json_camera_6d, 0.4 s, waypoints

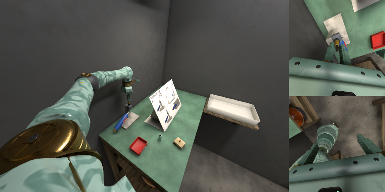R 386 280 53, 0 85 52, 67 39 -64, 110. L -122 25 780, 0 86 52, 33 49 -81, 17. Base. Head 48 31. Camera 1504, 0 -85 -52
{"right": {"position": [0.386, 0.280, 0.053], "rotation": [0.744, -0.348, 0.571, 0.668, 0.387, -0.635], "gripper": 0.110}, "left": {"position": [-0.122, 0.025, 0.780], "rotation": [0.945, -0.171, 0.278, 0.327, 0.489, -0.809], "gripper": 0.017}, "base": [0.000, 0.000, 0.000], "head": [0.838, 0.548]}

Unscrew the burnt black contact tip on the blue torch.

{"right": {"position": [0.386, 0.280, 0.053], "rotation": [0.744, -0.348, 0.570, 0.668, 0.388, -0.635], "gripper": 0.110}, "left": {"position": [-0.122, 0.025, 0.780], "rotation": [0.984, -0.095, 0.150, 0.178, 0.513, -0.840], "gripper": 0.017}, "base": [0.000, 0.000, 0.000], "head": [0.837, 0.548]}
